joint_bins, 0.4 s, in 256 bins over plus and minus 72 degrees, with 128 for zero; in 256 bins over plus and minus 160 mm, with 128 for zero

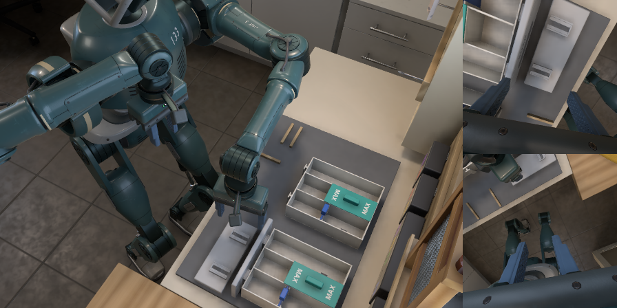R joints 140 42 -98 118 -45 96 -105, 298 -139 343, 0 0 -100, 0 -100 0, 38. L joints 98 -2 -98 72 -82 84 6, 466 -85 125, 3 0 -100, -93 -37 -3, 88. Torso joints 366. Base. Camera 810 -496 1108, -40 43 -81, 73 68 0

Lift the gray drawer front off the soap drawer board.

128 128 128 128 128 128 128 88 121 122 124 124 124 124 120 204 128 128 128 128
